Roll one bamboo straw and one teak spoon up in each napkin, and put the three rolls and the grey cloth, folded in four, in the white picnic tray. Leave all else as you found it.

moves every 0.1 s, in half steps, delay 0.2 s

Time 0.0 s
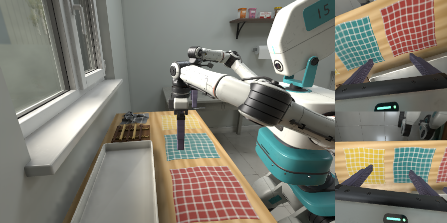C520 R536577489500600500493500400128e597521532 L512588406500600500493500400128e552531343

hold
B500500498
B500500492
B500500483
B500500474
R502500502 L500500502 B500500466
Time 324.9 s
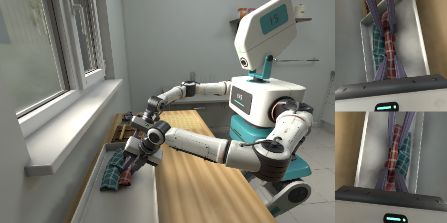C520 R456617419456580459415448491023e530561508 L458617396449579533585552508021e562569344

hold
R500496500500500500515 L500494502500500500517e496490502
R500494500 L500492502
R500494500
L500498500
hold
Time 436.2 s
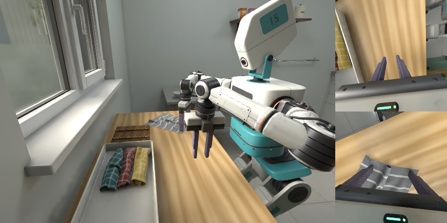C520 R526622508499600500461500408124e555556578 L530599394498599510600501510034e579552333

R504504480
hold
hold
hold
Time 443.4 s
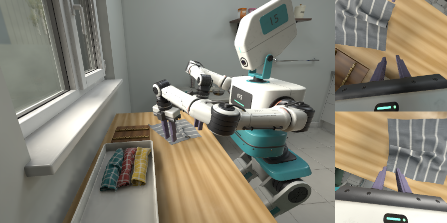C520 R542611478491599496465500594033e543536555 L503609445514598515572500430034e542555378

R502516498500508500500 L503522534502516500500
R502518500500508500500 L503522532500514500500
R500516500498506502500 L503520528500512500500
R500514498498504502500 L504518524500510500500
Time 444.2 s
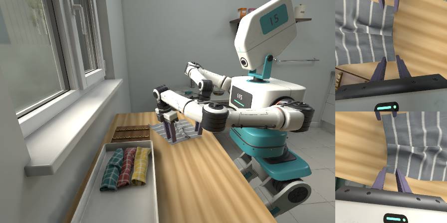C520 R542617477489599497475500597033e541538553 L504617458517598512556500417034e539559392

hold
hold
R500504502 L500504500
R500508502 L500508500
R500512502 L500510500
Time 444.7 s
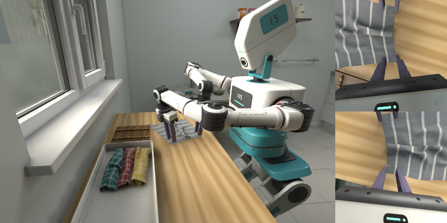C520 R542618477489599498477500597033e540538552 L505618460517598511554500416034e539559393

R500512500 L500512502
R500510500 L498510502
R500508500 L498508500
R500506500 L500504500
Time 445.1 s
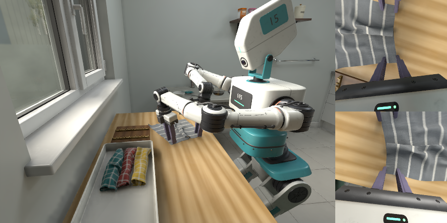C520 R542620478489599498476500597033e540539553 L505620460517598511554500416034e539560393

L500500500500500500497
hold
hold
L500500500500500500509
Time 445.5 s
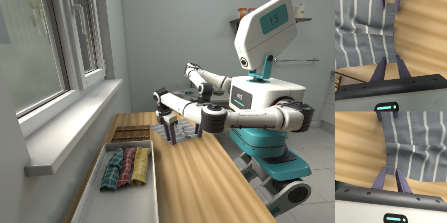C520 R542621478488599498476500597033e540540552 L504621460517598511554500416034e539561393

hold
hold
L500502500
L502504502
R500502500 L502506502
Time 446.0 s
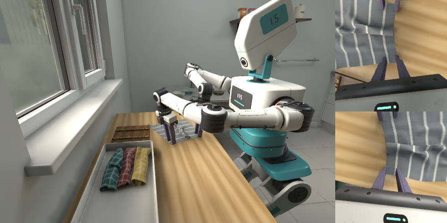C520 R542621478489599498476500597033e540540552 L504621460517598511554500416031e539561393

R500504500
L502508500
hold
R500504500500500500496 L502508500500500498496
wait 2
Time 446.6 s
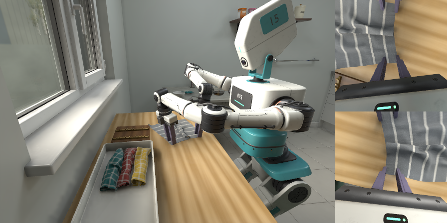C520 R542621478488599498476500597033e540540552 L504621460517598511554500416033e539561393

L502510502500500500500
hold
L500508500
R498504502500500500497 L500508500500500498496
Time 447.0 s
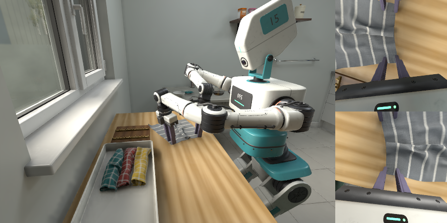C520 R542621478488599498476500597029e540540552 L504621460517598511554500416029e539561393

L500508502
R500504504500500500496 L500510502500500500496
L500510504
R498504504500500500496 L500508502500500498496
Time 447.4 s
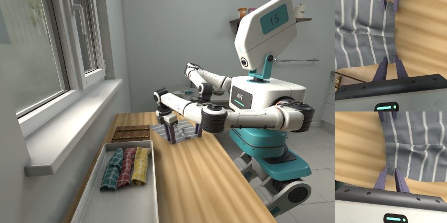C520 R542621478488599497476500597026e540540553 L504621460517598511554500416025e539561393

R498504504 L500508504
R500504504500500500496 L500508504500500500496
R500504504 L498510504
R500504504500500498497 L498510502500500500496
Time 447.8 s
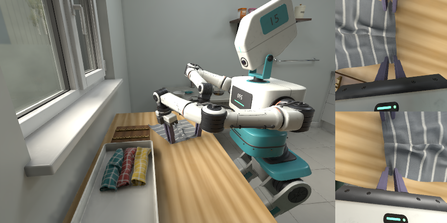C520 R542621478488599497476500597018e540540553 L504621460517598511554500416018e539561394

hold
R498506504500500500497 L500508502500500498497
hold
R498506504500500500497 L500510504500500500497
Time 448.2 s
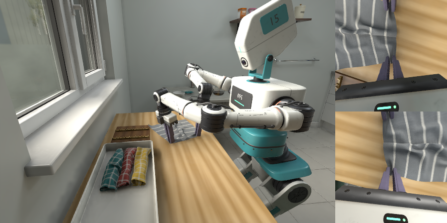C520 R542621479489599497476500597007e540540554 L504621461517598511554500416006e539561394

R500506504 L498510504
R500506504502500500504 L500510504500502500504
L500510502
R500506504500500500497 L500510502500500498497
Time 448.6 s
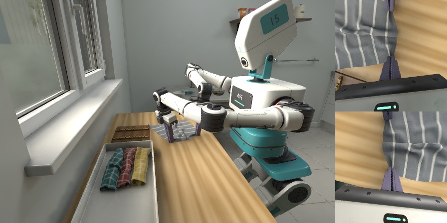C520 R542621479488599497476500597003e541540555 L504621461517598511554500416002e539561395

hold
R500506504 L498510504
R498506504
hold
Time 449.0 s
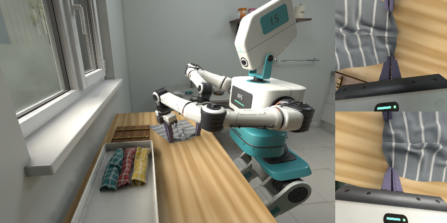C520 R541621479488599497477500597002e541540555 L504621461517598511554500416003e538561395

R500506504
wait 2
R502498498502500498500 L498502500500504502500
R507488493502500496500 L494494497500508502500
R509478485 L493482493500510504500
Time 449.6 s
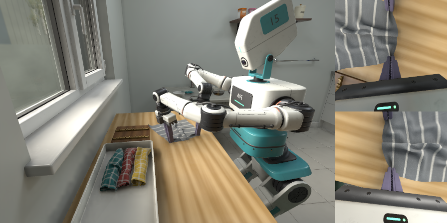C520 R541621480488599497477500597002e541541555 L503621461518598511554500416002e538561396

R512474483500502496500 L495472491498510504500
R512470481500502496500 L495470489498512504500
R514468479500500496500 L493470489498514504500
R514468477500502496500 L491468487497514506500
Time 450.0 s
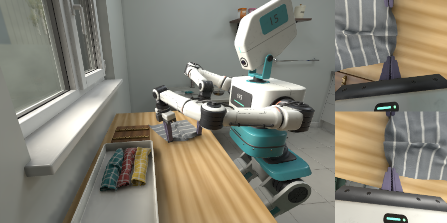C520 R543617477490600498477500597002e540538552 L502618460516598509548500412002e539559396

R512468477500502496500 L491468487497512506500
R512464475500502496500 L491466485498512504500
R513462471500502496500 L492462481498512504500
R513460467502504498500 L492458477498514504500
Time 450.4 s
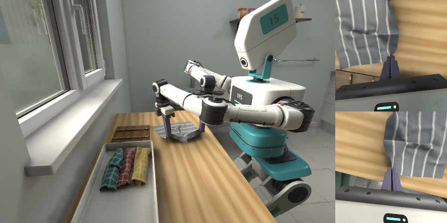C520 R546611473493600498478500598002e540534547 L501611458513599506540501408002e539554396

R513458463500506498500 L492458473498514504500
R514456461500506496500 L491456471499514506500
R514454461500506496500 L491454471499514506500
R514454461500504498500 L493452471498512504500e511462489
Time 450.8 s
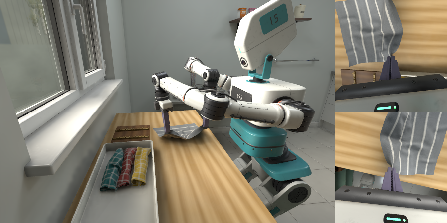C520 R549601465495600499481500598002e539529539 L499601453510599503529500404002e540549395

R512454461500504498500 L495452469498510504500e513458485
R509452463500504498500 L495454471498510504500e511466489
R507454465500504498500 L496456474500508502500e513466489
R505454468500504498500 L500454476500506502500e515462489
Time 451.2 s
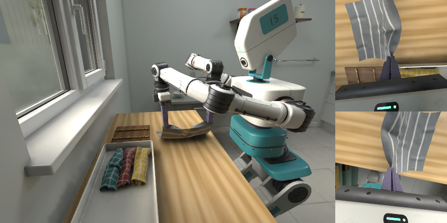C520 R552590456498600500485500599002e541523530 L497591446506600502520500402002e542542391

R505452470 L500450476500504502500e517458492
R505450470500502500500 L500448478500504502500e518458496
R505450470 L502448478500504502500e516464497
R503448470500502498500 L502448478498504502500e520464502
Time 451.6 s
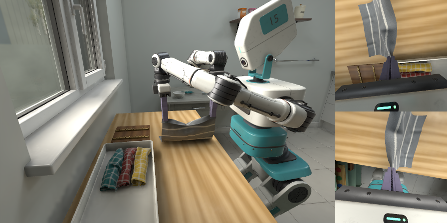C520 R554580449499600500487500599002e543518523 L497580440505600501515501401002e545533389

R503448472 L500448478498504502500e518468506
R502450474498502500500 L502450480500504502500e516472503
R502452474 L502452480e516472503
R504456476500502500500 L502456482500502502500e515472507
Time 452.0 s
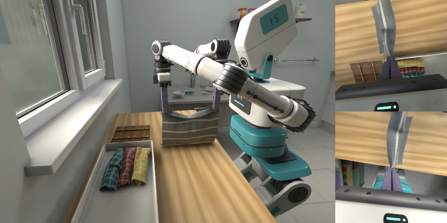C520 R554568442500600500489500599002e546514516 L497568436503600500512500401002e549525389

R502462480 L501462486e513478509
R501470484 L499470488
R501478488 L501476490500502500500
R501488494 L501488494
